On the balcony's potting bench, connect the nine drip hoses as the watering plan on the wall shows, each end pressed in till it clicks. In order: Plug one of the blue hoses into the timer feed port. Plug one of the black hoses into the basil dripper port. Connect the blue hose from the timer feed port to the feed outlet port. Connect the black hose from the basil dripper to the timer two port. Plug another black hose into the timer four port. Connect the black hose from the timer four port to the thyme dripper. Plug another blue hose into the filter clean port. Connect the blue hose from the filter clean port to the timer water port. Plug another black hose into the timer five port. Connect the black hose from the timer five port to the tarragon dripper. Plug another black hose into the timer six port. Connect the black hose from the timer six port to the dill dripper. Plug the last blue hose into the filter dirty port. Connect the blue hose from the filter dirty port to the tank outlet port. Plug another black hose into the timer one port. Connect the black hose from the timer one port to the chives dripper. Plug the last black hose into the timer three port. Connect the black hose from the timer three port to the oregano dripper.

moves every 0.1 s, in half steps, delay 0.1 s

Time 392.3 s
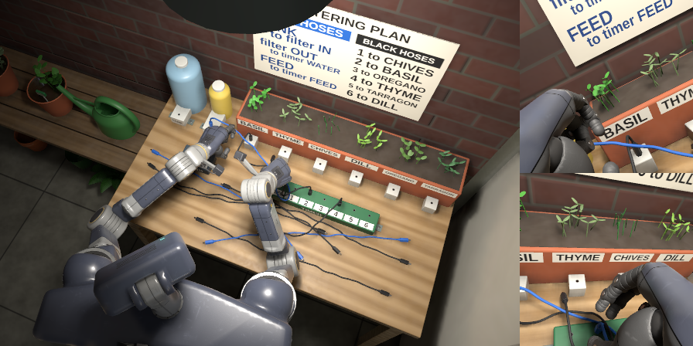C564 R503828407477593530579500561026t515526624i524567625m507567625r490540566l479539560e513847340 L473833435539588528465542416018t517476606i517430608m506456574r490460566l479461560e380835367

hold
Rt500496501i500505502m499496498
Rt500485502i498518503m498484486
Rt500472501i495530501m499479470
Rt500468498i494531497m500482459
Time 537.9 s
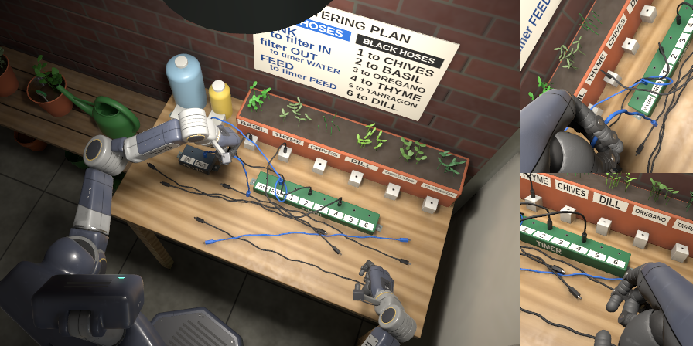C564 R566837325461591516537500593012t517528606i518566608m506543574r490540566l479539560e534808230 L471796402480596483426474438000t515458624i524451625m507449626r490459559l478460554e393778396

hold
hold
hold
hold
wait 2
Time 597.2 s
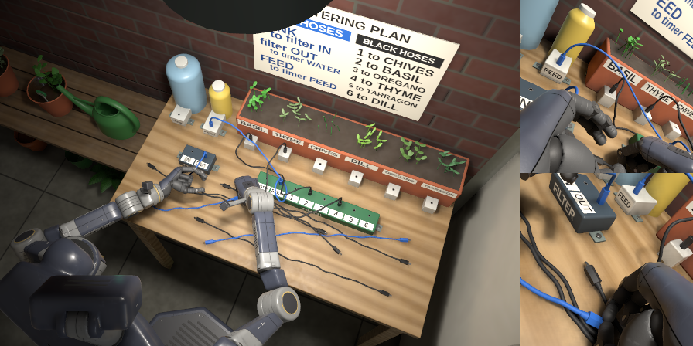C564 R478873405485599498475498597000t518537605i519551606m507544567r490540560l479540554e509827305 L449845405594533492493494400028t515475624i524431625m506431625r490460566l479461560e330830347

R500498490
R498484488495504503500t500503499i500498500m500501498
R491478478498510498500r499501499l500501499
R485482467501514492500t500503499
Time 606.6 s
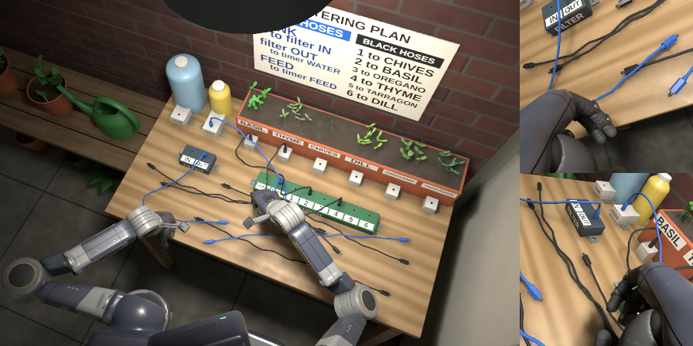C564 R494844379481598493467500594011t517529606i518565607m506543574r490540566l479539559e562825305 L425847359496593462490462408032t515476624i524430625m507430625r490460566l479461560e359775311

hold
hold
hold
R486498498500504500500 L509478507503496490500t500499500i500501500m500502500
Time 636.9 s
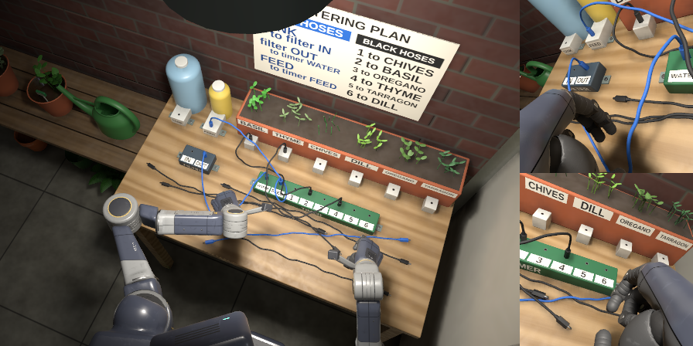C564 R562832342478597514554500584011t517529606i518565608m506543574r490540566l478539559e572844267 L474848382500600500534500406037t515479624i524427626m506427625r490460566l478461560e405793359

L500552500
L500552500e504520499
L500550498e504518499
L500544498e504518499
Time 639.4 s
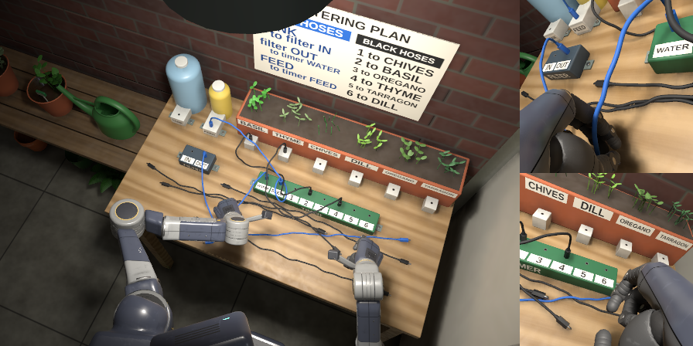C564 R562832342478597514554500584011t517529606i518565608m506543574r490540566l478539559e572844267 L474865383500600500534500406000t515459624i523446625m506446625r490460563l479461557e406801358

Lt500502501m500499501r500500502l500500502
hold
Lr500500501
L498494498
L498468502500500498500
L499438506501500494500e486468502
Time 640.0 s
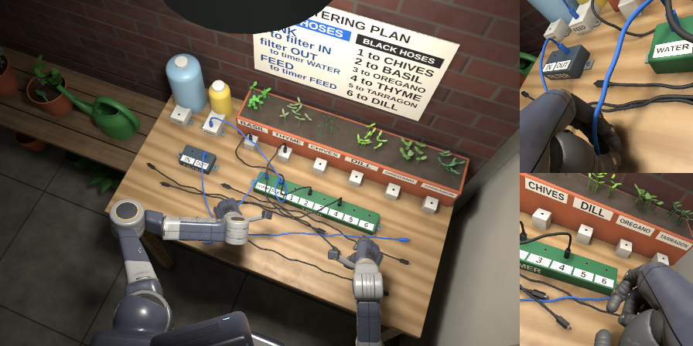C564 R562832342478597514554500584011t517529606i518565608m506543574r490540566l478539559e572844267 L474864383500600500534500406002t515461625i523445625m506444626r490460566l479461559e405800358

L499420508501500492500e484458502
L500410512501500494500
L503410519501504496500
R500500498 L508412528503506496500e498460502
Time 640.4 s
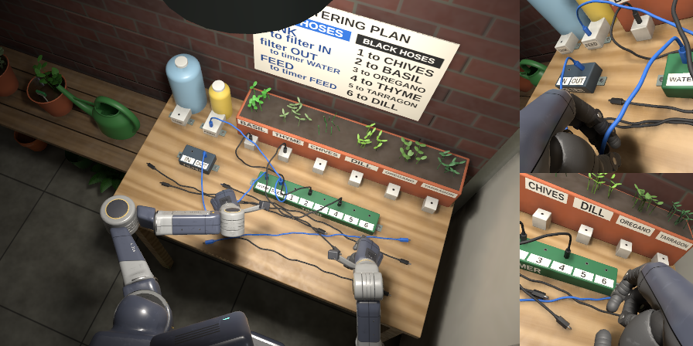C564 R562832342478597514554500584011t517529606i518565608m506543574r490540566l478539559e572844267 L474848385504600501534500406002t515461625i523445625m506444626r490460566l479461559e402793358

L510416538503508496500e502458502
Re502500500 L515422547500510498500e508458503
L518426553500512500500
L522430558502514500500
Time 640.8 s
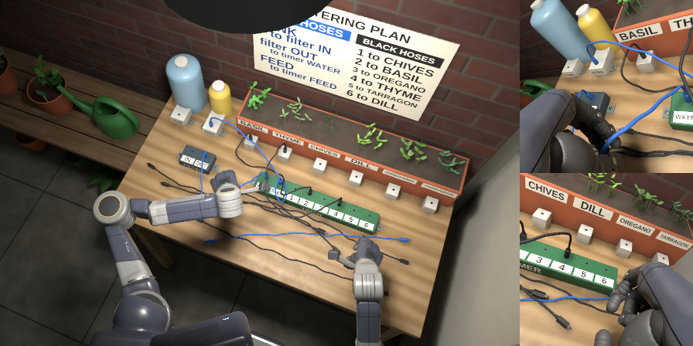C564 R562832342478597514554500584011t517529606i518565608m506543574r490540566l478539559e572844267 L476830394506600502528500404002t515461625i523445625m506444626r490460566l479461559e402784359

L523442564506518499500
L528452571510520500500e519482505
L529464575514522500500e521484505
L533476578514524500500t500501499e527498508
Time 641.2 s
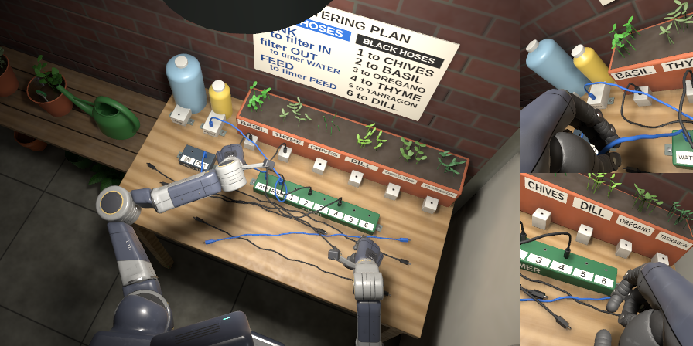C564 R562832342478597514554500584011t517529606i518565608m506543574r490540566l478539559e572844267 L482817409507600504515503401002t515461625i523445625m506444626r490460566l479461559e407778360

L534488582516524500500e529508508
L534500582518524499500e529514508
L536514580516522498500e535520509
L537524578516518498500t500499500e541530510
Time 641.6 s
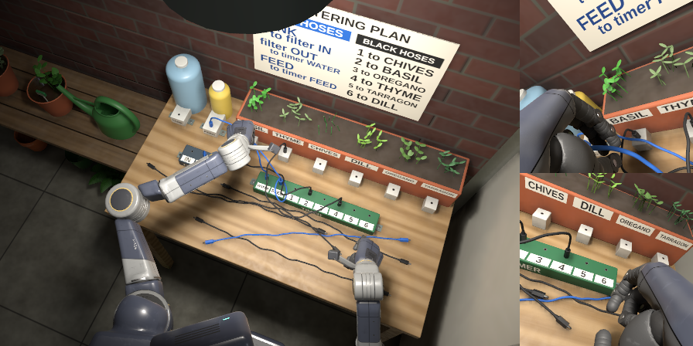C564 R562832342478597514554500584011t517529606i518565608m506543574r490540566l478539559e572844267 L489814428508599514497514401003t515463624i523445625m506444626r490460566l479461559e412779361

L535534574517516496500e539534508
L530544569517514496500e538534506
L518564551512512498500e526540502
L506578529506510499500
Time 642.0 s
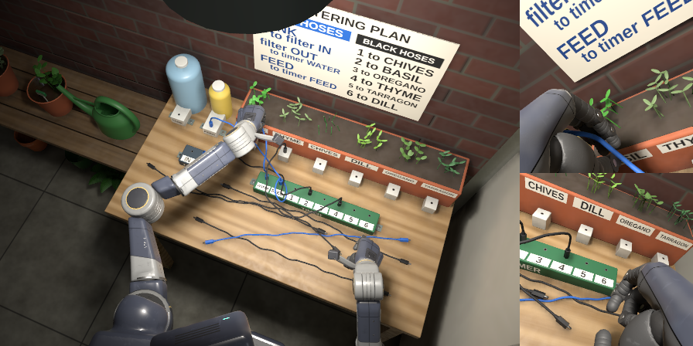C564 R562832342478597514554500584011t517529606i518565608m506543574r490540566l478539559e572844267 L497820445511597523484525404002t515462624i523445625m506444626r490460566l479461559e421785363

L491574505500506500500
L485556490498502500500
L490530488
L495510493
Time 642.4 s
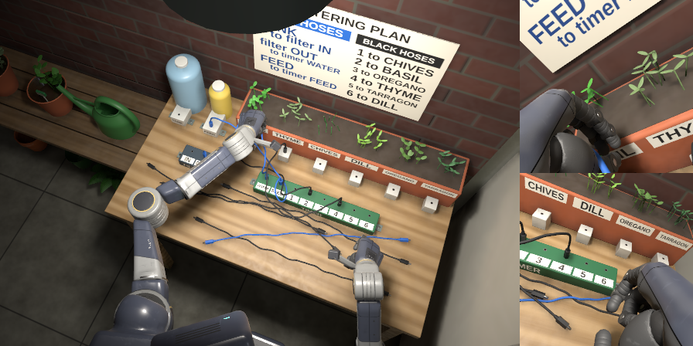C564 R562832342478597514554500584011t517529606i518565608m506543574r490540566l478539559e572844267 L496835448512596524480526406002t515462624i523445625m506444626r490460566l479461559e421793363

hold
hold
Lt500505500i500495500m500495499
Lt500513500i500486500m500487499
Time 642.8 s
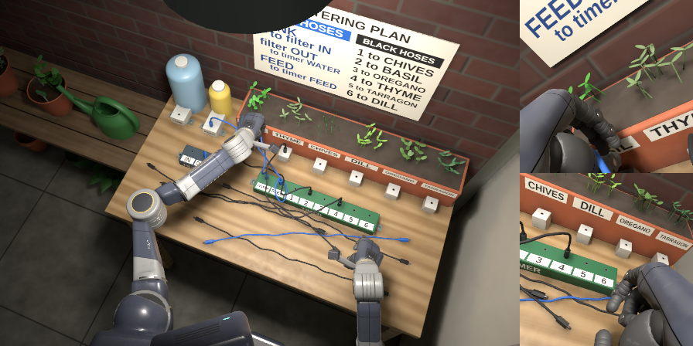C564 R562832342478597514554500584011t517529606i518565608m506543574r490540566l478539559e572844267 L496837448513596524480526406002t515462624i523445625m506444626r490460566l479461559e420794363

Lt500514500i500486500m500486500
hold
hold
hold
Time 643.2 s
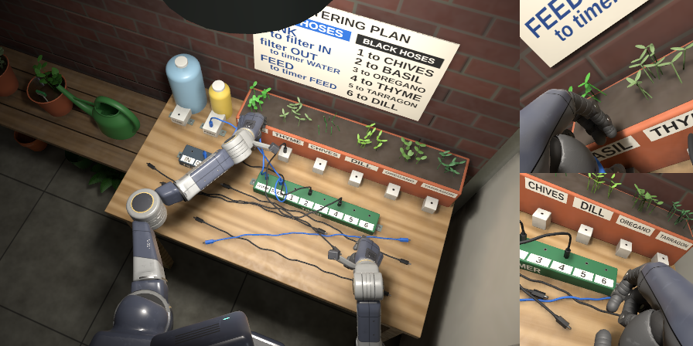C564 R562832342478597514554500584011t517529606i518565608m506543574r490540566l478539559e572844267 L496837448513596524480526406030t515475624i523431625m506430625r490460566l479461559e420794363

hold
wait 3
L499494496
L499474496
L499450494
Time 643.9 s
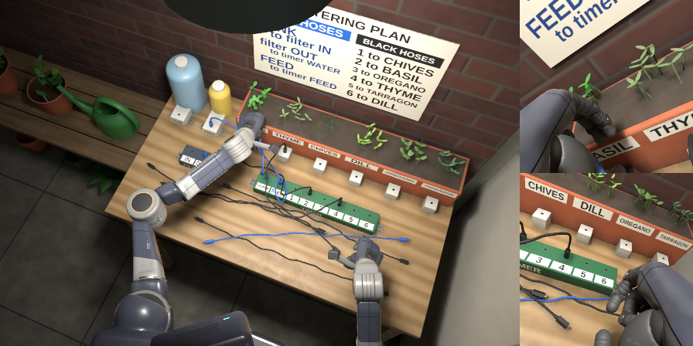C564 R562832342478597514554500584011t517529606i518565608m506543574r490540566l478539559e572844267 L496836448513596524480526406032t515476624i523430625m506430625r490460566l479461559e420794363

L498436486498500500500e496464501
L498436473496500497500
L502454446491502495500
L506476418485502490500
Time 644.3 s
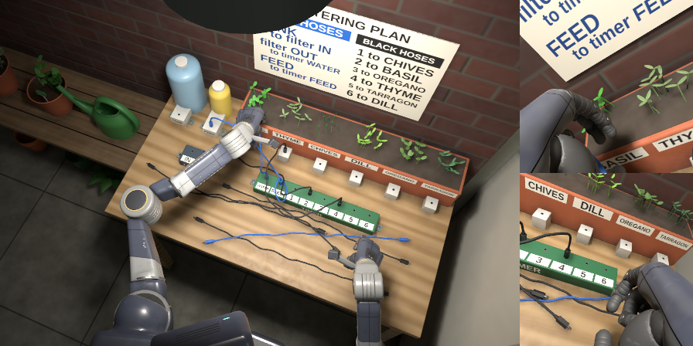C564 R562832342478597514554500584011t517529606i518565608m506543574r490540566l478539559e572844267 L496822441515597520480523405032t515476624i523430625m506430625r490460566l479461559e416787363

L509488404484502487500e463500492
L507496400482502485500e461506490
L507498398480502485500e467510491
L509500398480504487500e473510492
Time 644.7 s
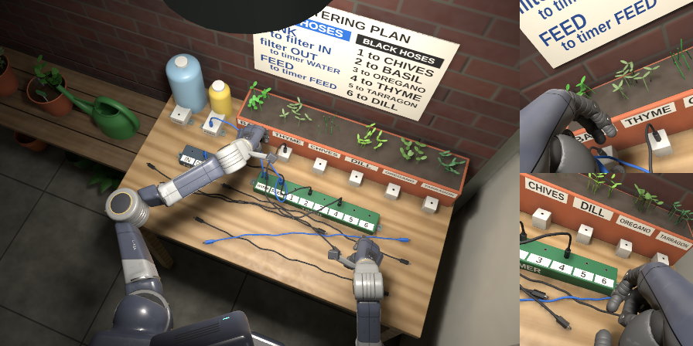C564 R562832342478597514554500584011t517529606i518565608m506543574r490540566l478539559e571844266 L499821419525596508481513403032t515476624i523430625m506430625r490460566l479461559e407787360

L509500398480504487500e477512492
Re500498502 L509498400482502487500e479514491
L507498416483502489500e485514494
L506498436487502492500e489512494
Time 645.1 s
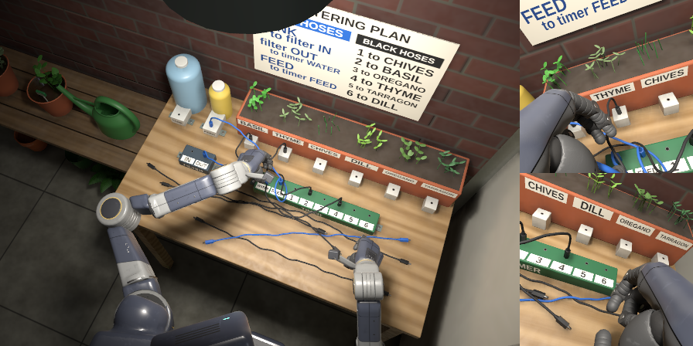C564 R562831342478597514554500584011t517529606i518565608m506543574r490540566l478539559e572844267 L501820400534594497480504402031t515476624i523430625m506430625r490460566l479461559e403790359

Re498500500 L503500464493502495500t500500501e496508497
hold
L500500498
hold
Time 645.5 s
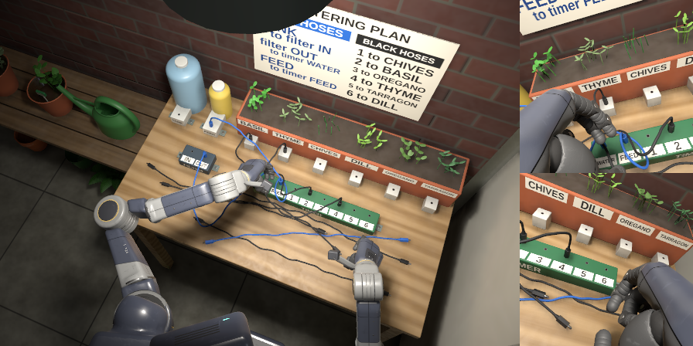C564 R562832342478597514554500584011t517529606i518565608m506543574r490540566l478539559e572844267 L502820394537593492479500402031t515476625i523430625m506430625r490460566l479461559e401791358

hold
hold
hold
hold
hold
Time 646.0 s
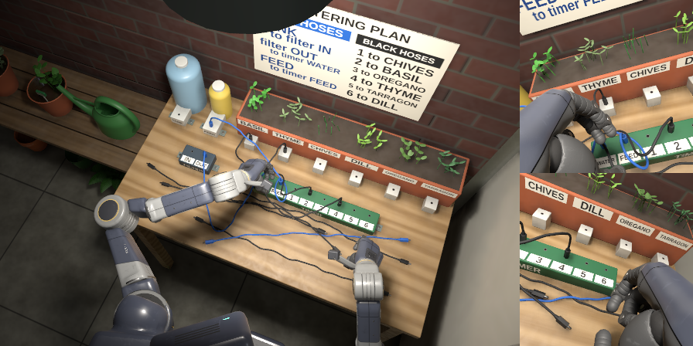C564 R562832342478597514554500584011t517529606i518565608m506543574r490540566l478539559e572844267 L502820394536593492479500402031t515476625i523430625m506430625r490460566l479461559e401791358

B502500492
B506500477
B511500460
B515499447
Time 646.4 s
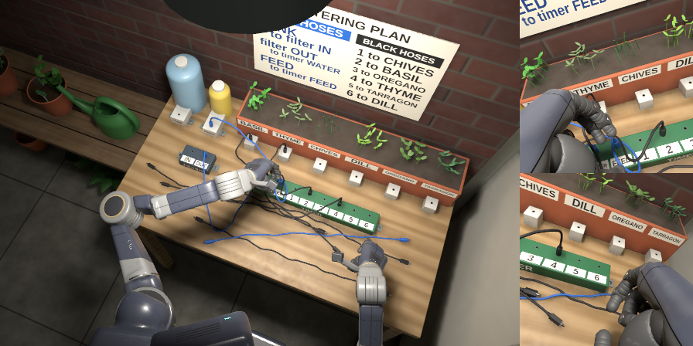C564 R568831338479597515559500581011t517529606i518565608m506543574r490540566l478539559e573844263 L512820394536593490472500404031t515476625i523430625m506430625r490460566l479461559e410791365

B517499440
B517499440
B515499447
B511499460
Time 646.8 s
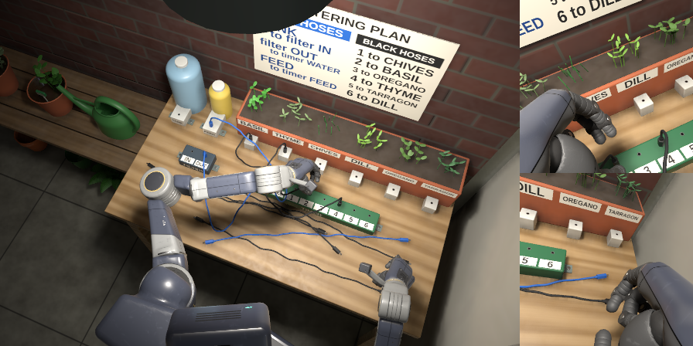C564 R585832328481597518571501570011t517529606i518565608m506543574r490540566l478539559e577844253 L538821392534593484457500410031t515476625i523430625m506430625r490460566l479461559e429791377

B506500477
hold
hold
hold
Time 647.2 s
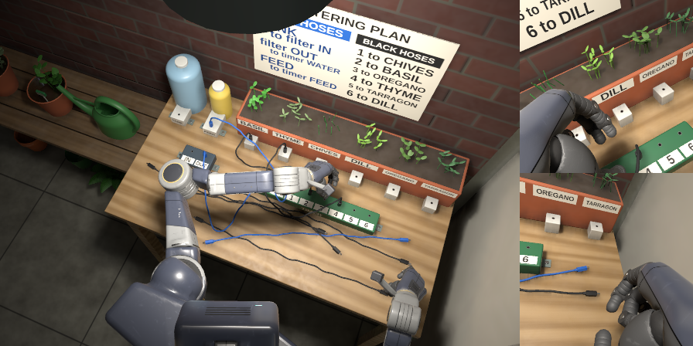C564 R590832323483596520575500566011t517529606i518565608m506543574r490540566l478539559e578844248 L547820389532593482452500412031t515476625i523430625m506430625r490460566l479461559e440791383

hold
hold
hold
hold
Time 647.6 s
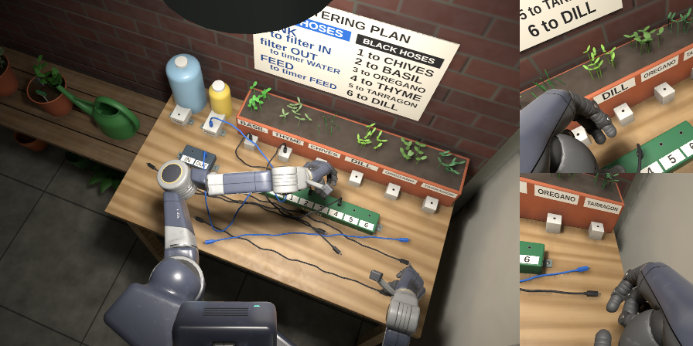C564 R590832323483597519575500566011t517529606i518565608m506543574r490540566l478539559e578844248 L547820390533593482452500412031t515476625i523430625m506430625r490460566l479461559e440791383

hold
R500512498497492495500 L499480482495498491500t500499499i500502500m500502500
R504530499495482491500 L501462464491496482500
R507540497494476489500 L504460450487496478500t500499500i500501500
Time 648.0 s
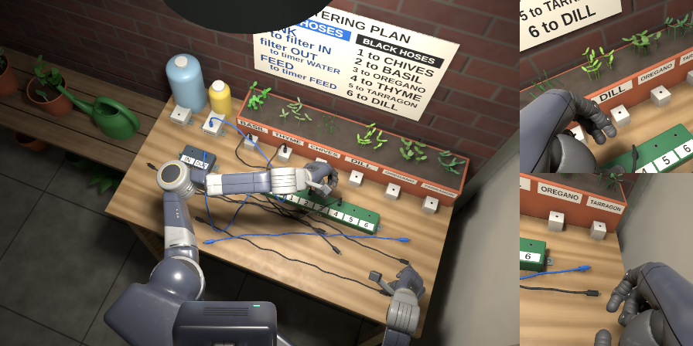C564 R590834323484597517572500569011t517529606i518565608m506543574r490540566l478539559e577844247 L547818387537591480453500412030t515475624i523431625m506431625r490460566l479461559e439791383

R507544497492474489500 L505466442486496474500
R507548497490472486500 L505476438486496472500e489534494
R506548499490472486500 L505488440486494472500e491538493
R506552499490472486500 L505498440484494471500e494550489
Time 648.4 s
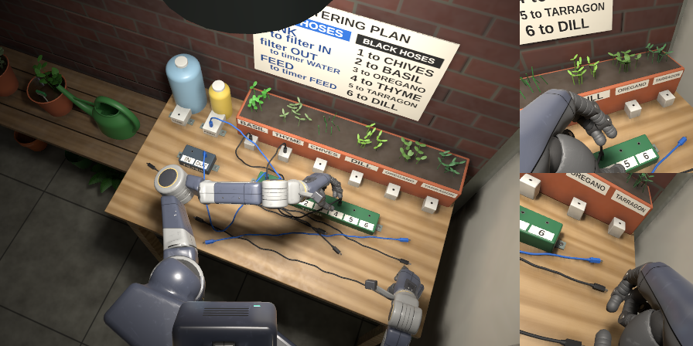C564 R593846322492599507554499584011t517529606i518565608m506543574r490540566l478539559e571849242 L550811373558577473457500410028t515475625i523432625m506432625r490460566l479461559e437799382

R507560497492474487500 L505502438484496471500e496560485
R505570497494478489500 L505504438484496471500e499564482
R500576498495484493500 L505504442486496472500
R500568498499492496500 L503502452489496478500
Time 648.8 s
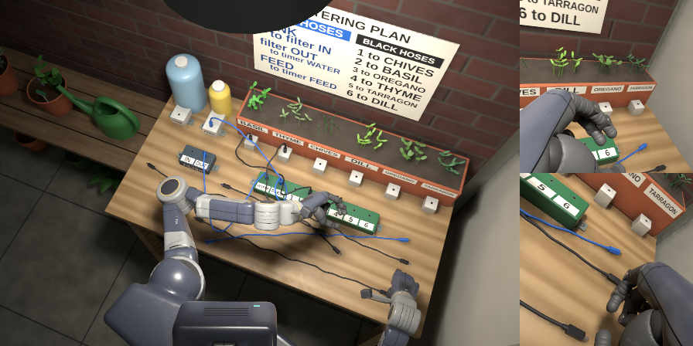C564 R594859322499600501540500592011t517529606i518565608m506543574r490540566l478539559e565852239 L552811361572561467460499409028t515475625i523432625m506432625r490460566l479461559e436809379

R498550498 L504500462490498484500
R498526498 L501500478495498491500
R498508500
hold
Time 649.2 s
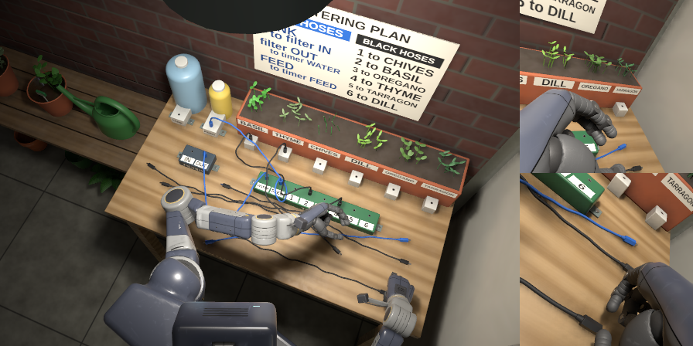C564 R594868322500600500538500592011t517529606i518565608m506543574r490540566l478539559e556856237 L553811354579552466461498408028t515475625i523432625m506432625r490460566l479461559e438819375

hold
R500510498498498500500
R500522498
R500526498500498500500
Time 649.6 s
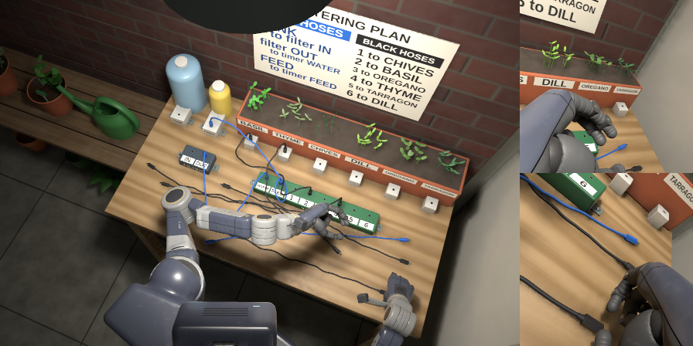C564 R594871322500600499537501593011t517529606i518565608m506543574r490540566l478539559e555856237 L553811355579552466461498408028t515475625i523432625m506432625r490460566l479461559e438819375

R500524498
R500520498e493500495
R498518498
hold
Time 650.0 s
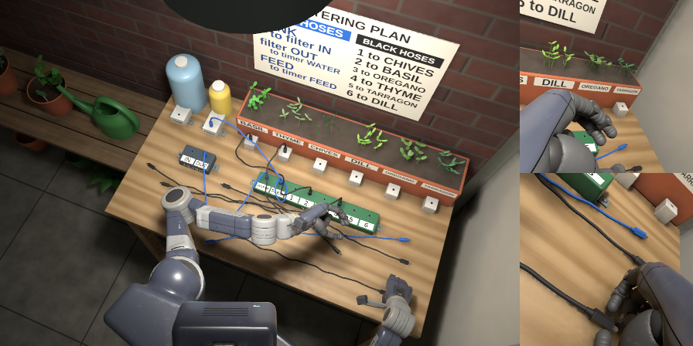C564 R595876322500600500537500593011t517529606i518565607m506543574r490540566l478539559e552857237 L553811355579552466461498408028t515475625i523432625m506432625r490460566l479461559e438819375

R498502500
hold
Ri500500501
Rt500504500i500497501
Rt500505500i500496501
hold
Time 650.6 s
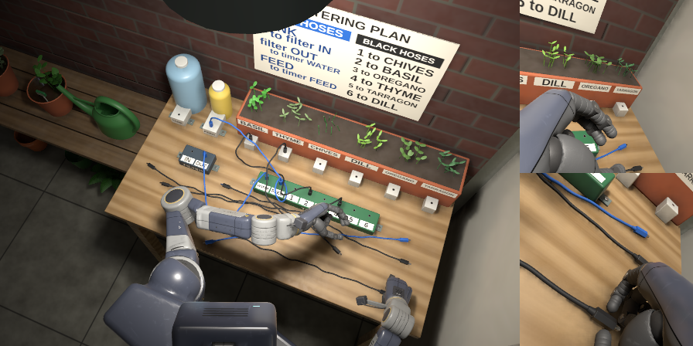C564 R595876322500600500537500593010t517529606i518565607m506543574r490540566l478539559e552857237 L553811355579552466461498408028t515475625i523432625m506432625r490460566l479461559e438819375

Ri500495500
hold
Rt500501500i500495500
Rt500502500i500496500
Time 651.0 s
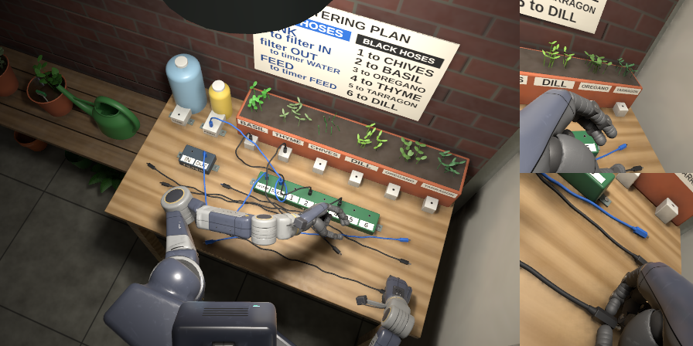C564 R595876322500600500537500593003t517534606i518559607m506543574r490540566l478539559e552857237 L553811355579552466461498408028t515475625i523432625m506432625r490460566l479461559e438819375

Rt500499500i500499500
Rt501501499i501498499m500500498r500500498l501500499
Rt501502498m500500497r500500497l501500497
Rt501504498i501497499m500500497r500500497
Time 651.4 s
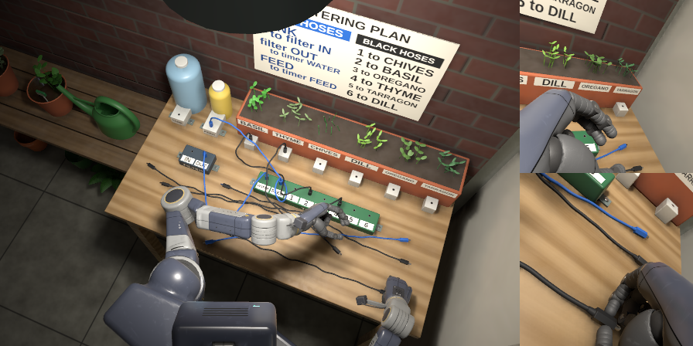C564 R595876322500600500537500593003t517533606i518558607m506543574r490540566l479539559e552857237 L553811355579552466461498408028t515475625i523432625m506432625r490460566l479461559e438819375

Ri500497499m500500497r500500497l501500497
Rt500503499m500500497r500500497
Rm500500497r500500497l500500498
Ri500497499m500500497r500500497l500501498
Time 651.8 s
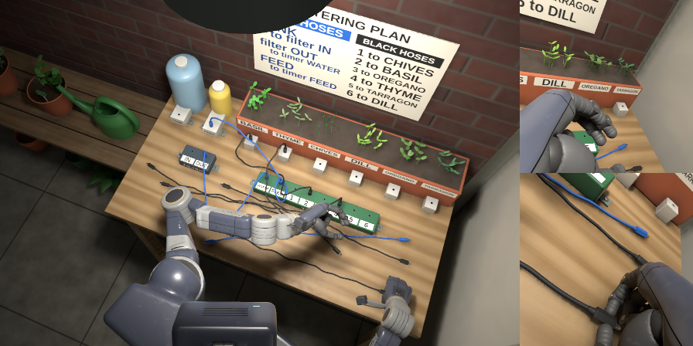C564 R594876322500600500537500593001t518534606i519558607m506544569r490540562l479539556e552857237 L553811355579552466461498408028t515475625i523432625m506432625r490460566l479461559e438819375

R500498498t500504499i500496499m500500497r500501498
R501478496502500498500t500506498i501494498m500500497r500501498l500501498
R501452496508498499500t501506497r500501498
R503428494520498501500t501507497i501493497m500501498l500501498
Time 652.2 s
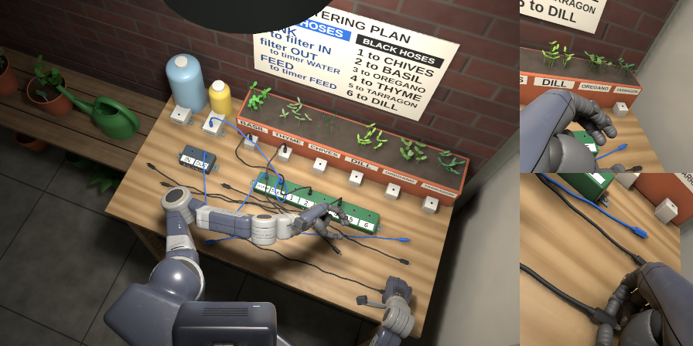C564 R595874322500600500537499593001t517535606i518557607m506544566r490540559l479540553e552857237 L553811355579552466461498408028t515475625i523432625m506432625r490460566l479461559e438819375

R505412491530498501500m500501498r500501498
R506406489535498499500l500501499
R503406490535496499500m500501499r499501499
R503404492534496501500e516494488
